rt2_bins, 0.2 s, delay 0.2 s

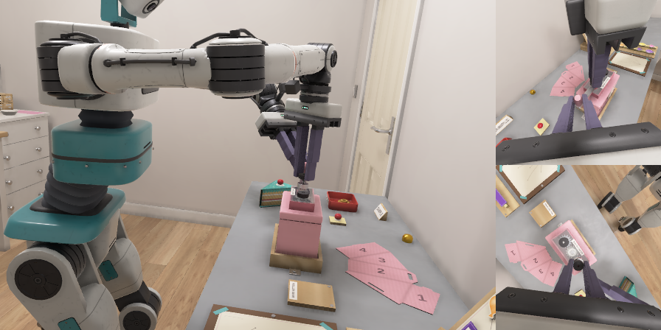R 520 -112 183, 0 0 -100, -58 81 0, 24. L 534 -37 179, 39 -64 -67, -85 -53 0, 20. Base. Camera 326 -923 396, 7 97 -24, 100 -5 8

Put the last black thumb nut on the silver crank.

0 128 128 127 128 128 128 255 128 128 128 128 128 128 255 128 128 128
